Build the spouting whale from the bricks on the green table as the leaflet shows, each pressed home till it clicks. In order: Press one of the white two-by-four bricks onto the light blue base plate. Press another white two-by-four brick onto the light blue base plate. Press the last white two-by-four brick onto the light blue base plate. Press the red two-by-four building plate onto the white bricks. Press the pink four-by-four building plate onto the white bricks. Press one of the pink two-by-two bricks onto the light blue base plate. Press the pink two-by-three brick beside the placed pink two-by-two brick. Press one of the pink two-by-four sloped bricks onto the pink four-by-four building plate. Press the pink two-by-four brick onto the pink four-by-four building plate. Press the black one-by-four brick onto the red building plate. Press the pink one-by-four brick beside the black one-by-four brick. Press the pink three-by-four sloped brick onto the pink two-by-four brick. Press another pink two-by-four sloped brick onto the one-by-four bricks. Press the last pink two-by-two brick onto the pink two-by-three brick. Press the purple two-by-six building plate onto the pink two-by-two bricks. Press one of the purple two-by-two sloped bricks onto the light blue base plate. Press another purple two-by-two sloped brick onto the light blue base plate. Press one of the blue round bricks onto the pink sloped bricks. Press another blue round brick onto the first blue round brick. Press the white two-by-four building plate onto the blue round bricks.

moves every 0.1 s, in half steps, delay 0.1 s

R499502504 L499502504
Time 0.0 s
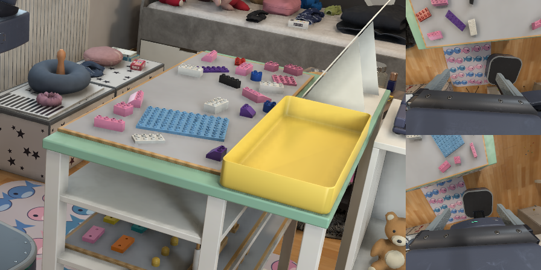C522 R427567614500600500446500416110e356487604 L478583715500600501446501416110e411491716

B502503502
R500500503 B508511506
B516522512
B524532517
B531540521
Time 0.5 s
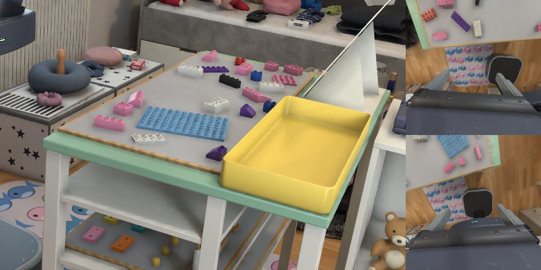C522 R434567619500600500449501414110e362487606 L482583720501600501448501414110e415491719

B535546524
B538550527
B538552528
B538552528
B536548526
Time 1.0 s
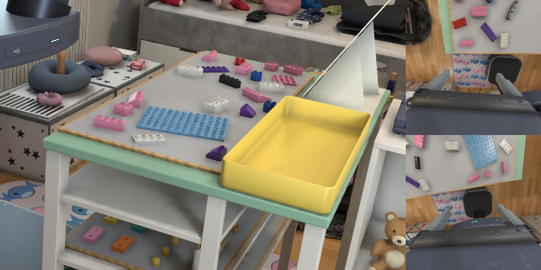C522 R467567639500600500457500410110e394487619 L506583745500600501456501410110e437491736

B532542523
B526535519
B519526514
B511515508
hold
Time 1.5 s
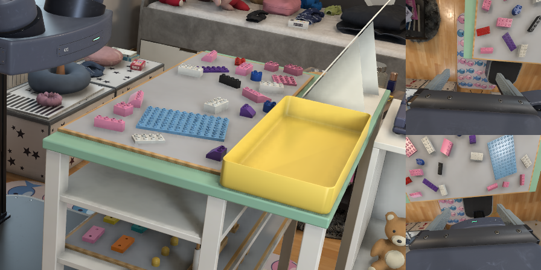C522 R489567657500600500463500407110e420487632 L520583764500600500463500407110e453491753

hold
hold
hold
hold
hold
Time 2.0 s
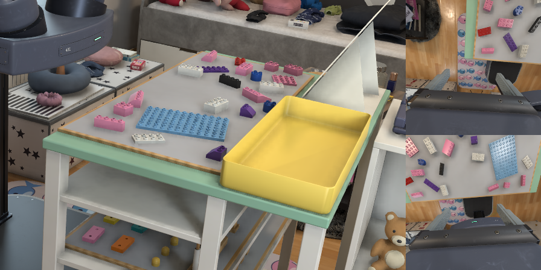C522 R490567657500600500463500407110e422487633 L521583765500600501463501407110e454491754

hold
R495502496 L497502498500504500500
R491502486500502500464 L497504488498510499464
R484502468 L492504470497522500500
R475504450498504499500 L489506455499532502500
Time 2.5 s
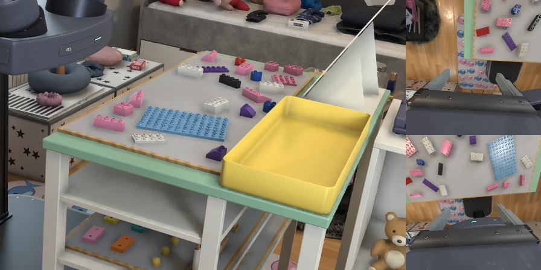C522 R488567655500600500462500407110e421486632 L520584763501600500459500409110e454491754

R466516431498504499500 L486518438500544500500
R458532418500506500500 L482532423500552500500
R454552407499506502500 L479552410500560500500
R452568403499508502500 L478568405500566500500
R452584403500508500500 L478584405498566499500
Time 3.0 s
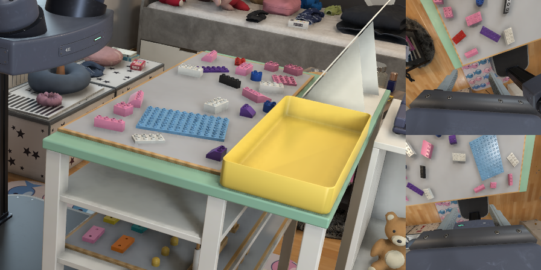C522 R479575634500600500458500409074e412485622 L516591743500600501423500436074e453490752

R451592405500506500500 L478592405497564500500
R450598402497506500500 L477598402499566502500
R451598400497508500500 L477598402500566500500
R452598403500506500500 L478594407498562499500
R450600402500506500500 L479590413498558499500
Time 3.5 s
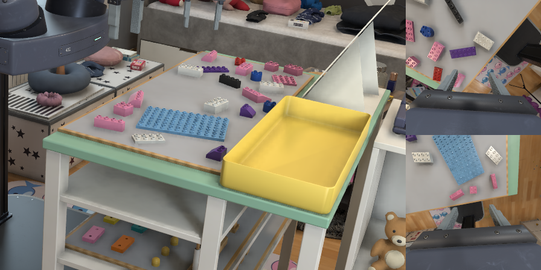C522 R466599608500600500453500412074e411486614 L510615717500600501401500490074e470496750

R452598403498506499500 L483578428498550499500
R454592410498508499500 L488562445500538500500
R460578426 L492540464499526502500
R468564439497504500500 L494526478500516500500
R479542460497504500500 L499512492498508499500
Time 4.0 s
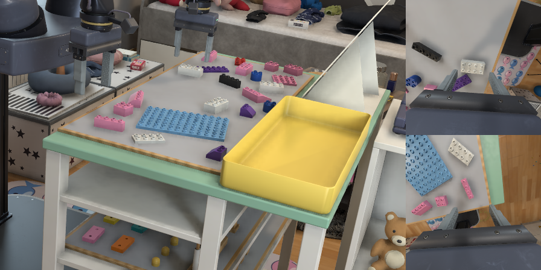C522 R455623584500600501448501414074e424492603 L507631702499600500403499525074e488506740

R486526478
R496512492
hold
hold
R499500504
hold
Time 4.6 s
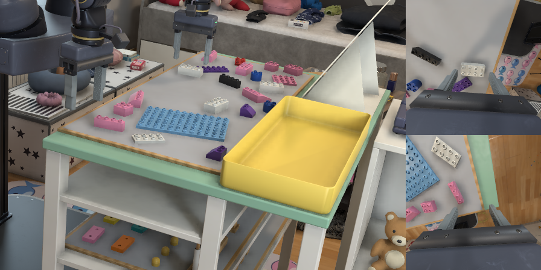C522 R453628579500600500447500415074e428496598 L507632701500600500404500528074e490507739

hold
L501502506
hold
L501502506
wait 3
L503512500
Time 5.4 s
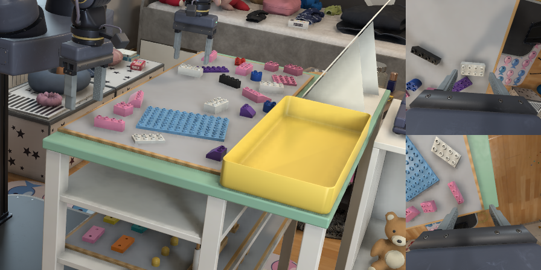C522 R453628579500600500447500415074e428496598 L507632701500600500404500527074e490507739

L504524498
L503532500
L502532501
L499526502
L499518502500500500460
